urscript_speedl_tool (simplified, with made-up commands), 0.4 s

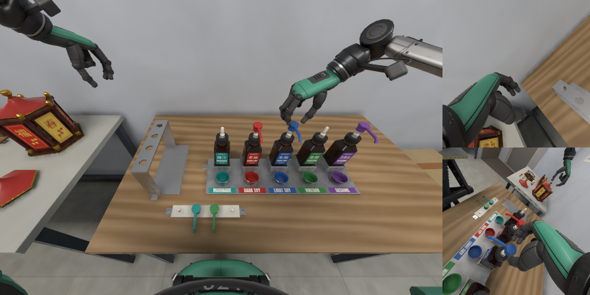R 228 271 366, -3 100 -2, -100 -3 -4, 33, tips 15 22 124, 24 71 125, 6 71 125, -10 40 66, -22 39 59. L -367 186 457, 1 100 0, -21 0 -98, 39, tips 15 -20 125, 24 -74 125, 6 -74 125, -10 -40 66, -21 -39 60. Base. Head 0 41. Camera 519, 0 73 68, 100 0 0

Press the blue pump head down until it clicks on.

right: speedl(in_tool([0.001, -0.001, -0.007, 0.06, -0.02, 0.00]), a=5)
right: rq_move(166)
right: set_thumb([0.000, 0.000, 0.000])
right: set_index([0.000, 0.000, 0.000])
right: set_middle([0.000, 0.000, 0.000])
right: set_ring([0.000, 0.000, 0.000])
right: set_little([0.000, 0.000, 0.000])
left: speedl(in_tool([0.000, 0.000, 0.000, 0.00, 0.00, 0.00]), a=5)
left: rq_move(151)
left: set_thumb([0.000, 0.000, 0.000])
left: set_index([0.000, 0.000, 0.000])
left: set_middle([0.000, 0.000, 0.000])
left: set_ring([0.000, 0.000, 0.000])
left: set_little([0.000, 0.000, 0.000])
set_base([0.000, 0.000, 0.000])
set_head([0.00, 0.00])
